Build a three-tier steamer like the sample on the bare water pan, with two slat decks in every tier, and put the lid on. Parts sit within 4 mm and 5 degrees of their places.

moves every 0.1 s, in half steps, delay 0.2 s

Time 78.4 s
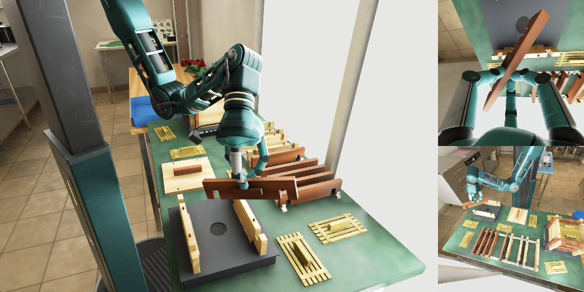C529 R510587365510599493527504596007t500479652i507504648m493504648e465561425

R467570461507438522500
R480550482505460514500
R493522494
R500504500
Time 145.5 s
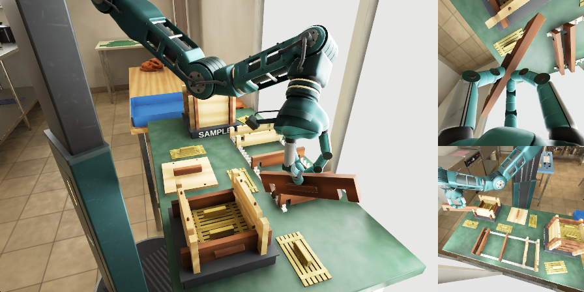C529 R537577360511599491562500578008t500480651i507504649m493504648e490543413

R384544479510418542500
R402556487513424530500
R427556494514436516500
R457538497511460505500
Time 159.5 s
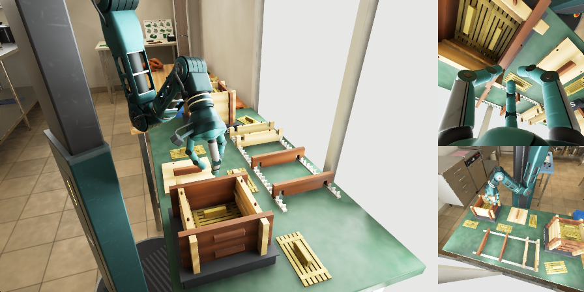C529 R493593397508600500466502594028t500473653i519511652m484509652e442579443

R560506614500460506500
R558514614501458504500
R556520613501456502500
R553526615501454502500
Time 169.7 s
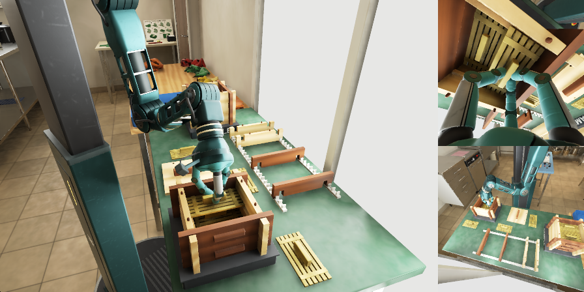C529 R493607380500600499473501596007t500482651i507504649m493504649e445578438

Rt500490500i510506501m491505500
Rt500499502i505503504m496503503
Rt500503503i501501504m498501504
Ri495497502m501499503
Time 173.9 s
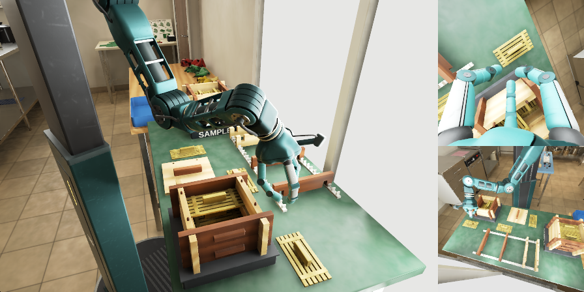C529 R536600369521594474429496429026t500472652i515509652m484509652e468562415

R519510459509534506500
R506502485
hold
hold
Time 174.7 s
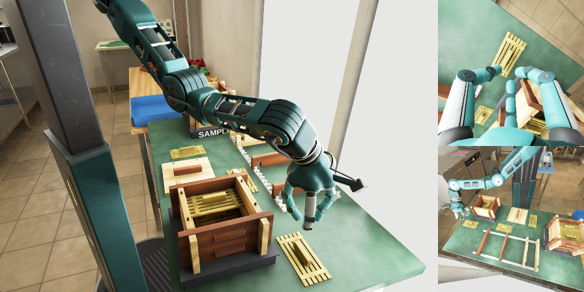C529 R544605355503599489404500472026t500472652i515509652m484509652e479547403

R500548500e500542500
R500550500e500544500
R500548500e500544500
R500544500e500544500
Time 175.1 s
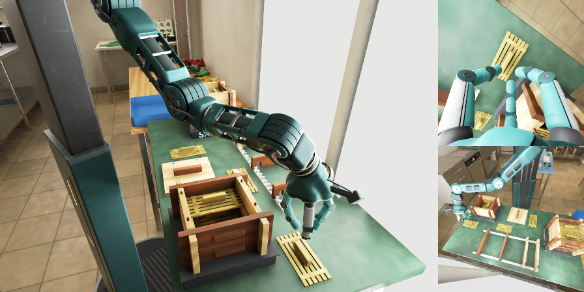C529 R544613355503599489404500472026t500472652i515509652m484509652e479554403

R500536500e500544500
R500522500e500536500
hold
hold
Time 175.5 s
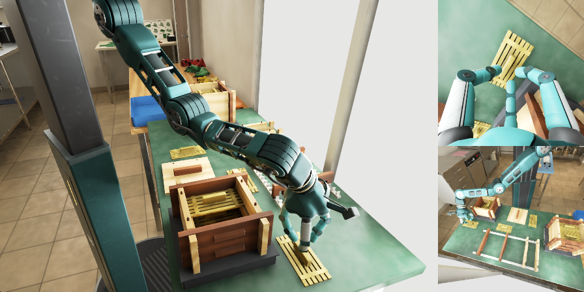C529 R544622355503599489404500472026t500472652i515509652m484509652e479564403

hold
hold
hold
hold
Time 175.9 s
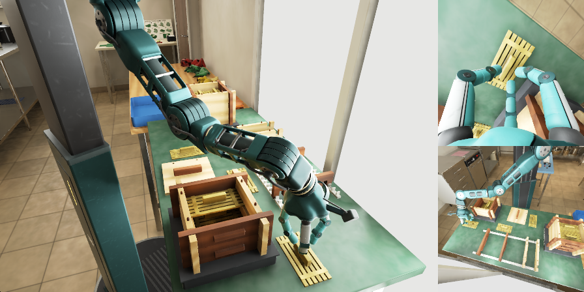C529 R544623355503599488404500472026t500472652i515509652m484509652e479566403

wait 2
R498514500
R498530500
R498534500500502500500
R500528500
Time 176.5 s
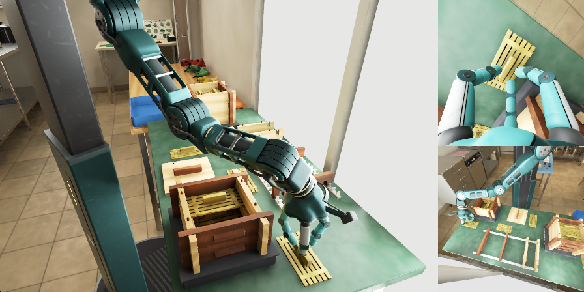C529 R544626355503599489404500472026t500472652i515509652m484509652e479566403

R500520502
R500512500
R500508502
hold
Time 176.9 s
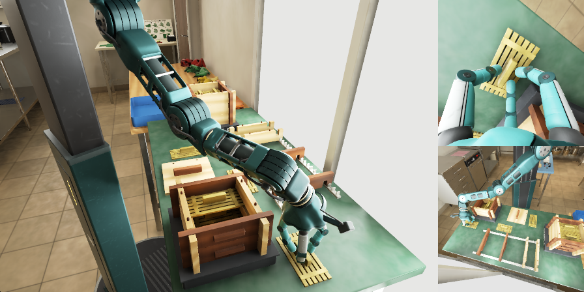C529 R544631355503599489404500473026t500472652i515509652m484509652e479565403

R500500500
hold
Rt500510500i492495499m508496500
Rt500517497i484491491m516491491
Rt500525489i484491491m516491491
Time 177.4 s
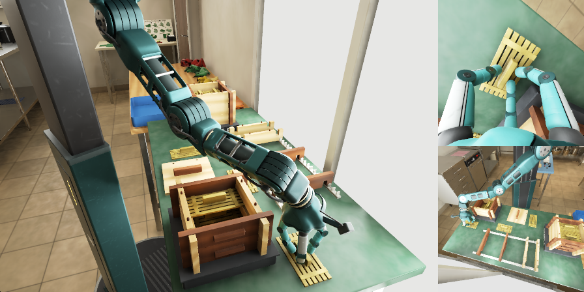C529 R544632355503599489404500473025t500473652i515509652m484509652e479565403

Rt500528482i485491490m515491490
Rt500528482i485492489m515492489
hold
hold
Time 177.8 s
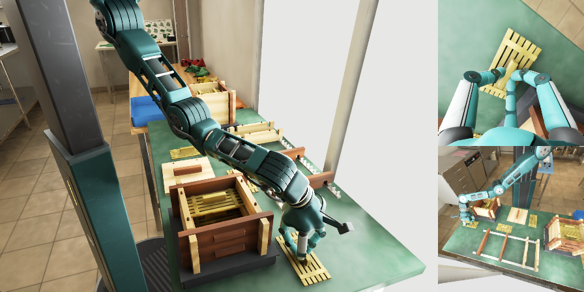C529 R544632355503599489404500473007t500482651i507504649m493504649e479565403

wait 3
R500496500
R500486500e500484500
R500472500e500468500
R500458500e500460500
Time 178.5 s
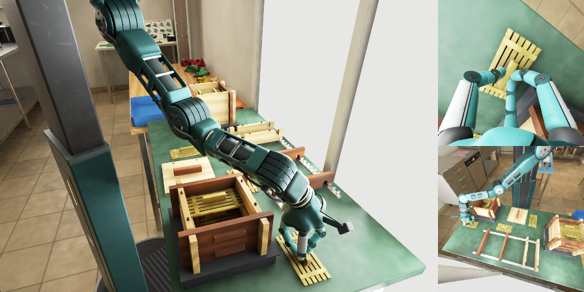C529 R544631355503599489404500473006t500482651i507504649m493504649e479565403

R500448502e500462502
R500448502e500462502
R500456502e500460500
R500462500e500458498
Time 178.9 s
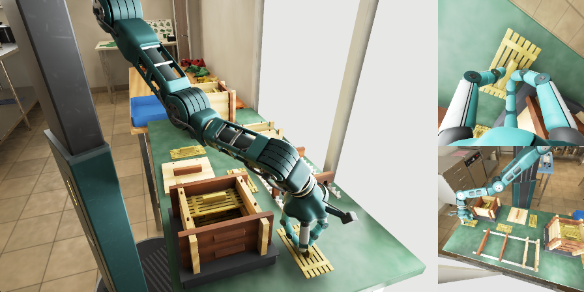C529 R544623355503599488404500473006t500482651i507504649m493504649e479558403

R500462500e500458498
R500458500e500458500
R498456500e500458500
R498458500e500458500
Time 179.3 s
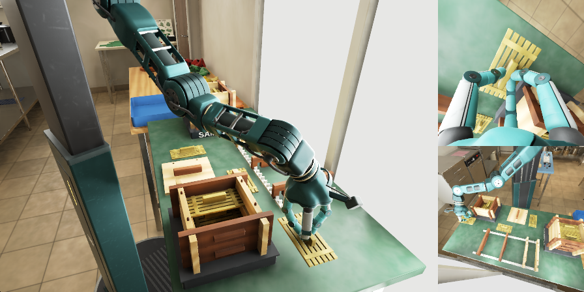C529 R544614355503599489404500473006t500482651i507504649m493504649e479549403

R500460500e500458500
R500466500e500458498
R500480500e502464499
R500494502
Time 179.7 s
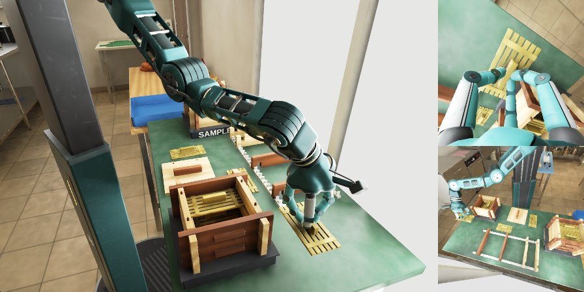C529 R544604355503599488404500473006t500482651i507504649m493504649e479539403

hold
hold
hold
hold
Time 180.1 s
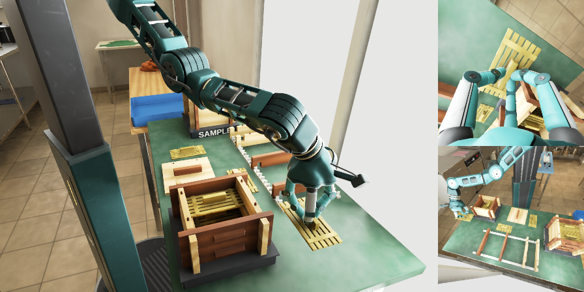C529 R544602355503599489404500473006t500482651i507504649m493504649e479535403

R490474514495478497500
R478448529487454495500
R463436538479438493500
R455432540471428491500
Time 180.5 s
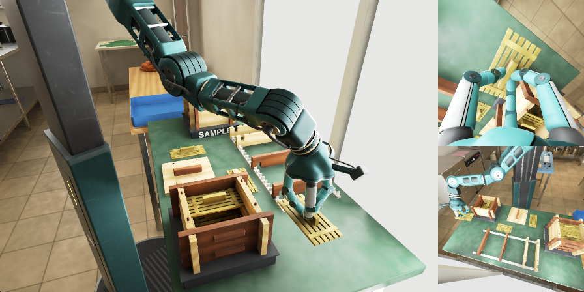C529 R543598357506599486408501462006t500482651i507504649m493504649e477538404

R443440537463424493500
R434456531454424494500
R425480518445426496500
R419504508437430496500
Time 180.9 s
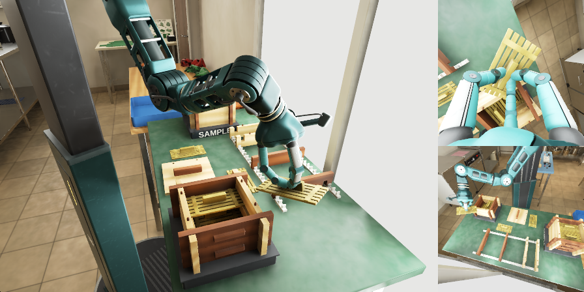C529 R533585364524592470439490421006t500482651i507504649m493504649e467550413

R419520500434434500500
R421526494433436506500
R421518486434438516500
R422506480435438527500
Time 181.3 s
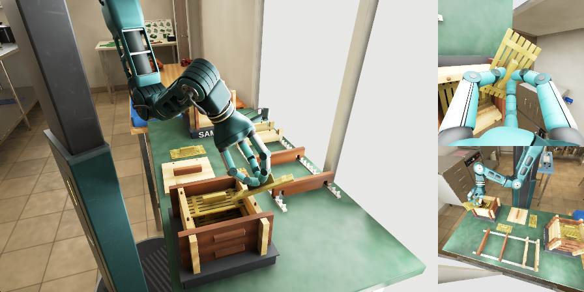C529 R516586365548572449483450415006t500482651i507504649m493504649e451562425

R430498476439438538500
R440498474446442550500
R455504476454444558500
R472508480459442564500
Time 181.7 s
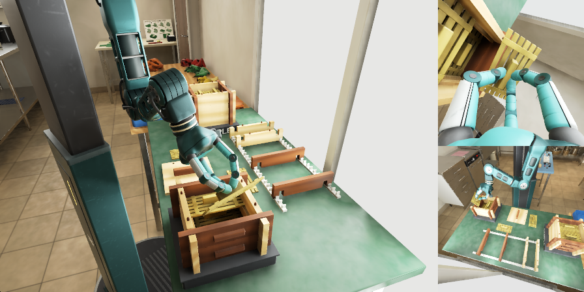C529 R500586361560558445532419450006t500482651i507504649m493504649e441566435

R491506485467440566500
R506500491476440568500
R516496500485438568500
R521492505491434566500
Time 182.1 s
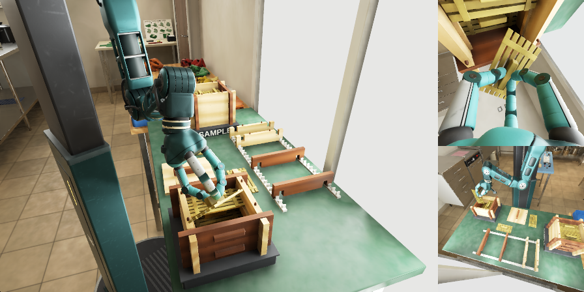C529 R495588357553570453579438497006t500482651i507504648m493504649e443566433

R520490509494430563500
R516488510495426559500
R511490513495422552500
R507492512494420546500
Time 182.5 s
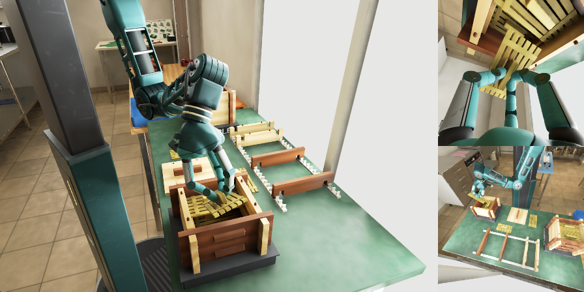C529 R498587359533589470588482544006t500482651i507504648m493504649e453562427

R501496513496418540500
R497500512498416539500
R493510511499414535500
R493518511500412531500
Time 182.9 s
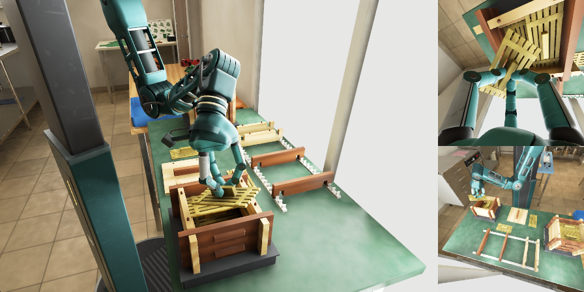C529 R499586362515597483547508588006t500482651i507504648m493504649e456561428

R491524510500422525500
R491526510501436519500
R494518507501460513500
hold
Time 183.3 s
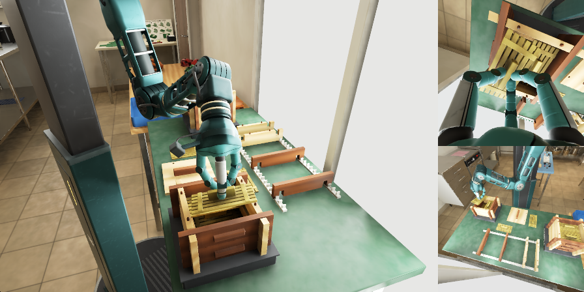C529 R497590364502599488486512598006t500482651i507504648m493504649e452563430

hold
R500500500500500498500
hold
hold
